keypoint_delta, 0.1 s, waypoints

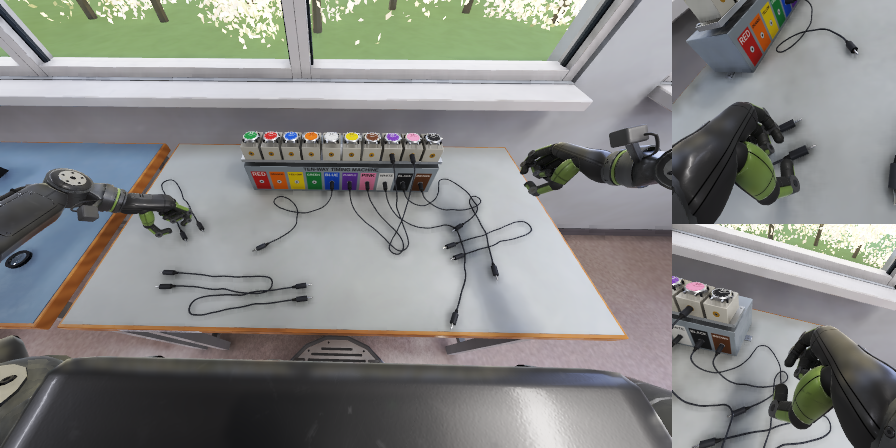R 422 365 368, -40 90 15, 19 -8 98, 13, tips 17 27 106, 17 67 108, 6 43 74, -10 40 66, -21 39 60. L -446 533 346, 15 97 -20, -75 -2 -66, 13, tips 17 -27 106, 18 -67 108, 6 -43 75, -10 -40 66, -22 -39 59. Base. Head 1 56. Camera 556, 0 83 56, 100 0 0

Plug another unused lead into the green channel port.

R500500501499500494501500503t499500500i500500500m501500500r500500500l500500500 L502503497500499501501499500t500500500i499500499m500500499r500500500l500500500 B500500500 E500498
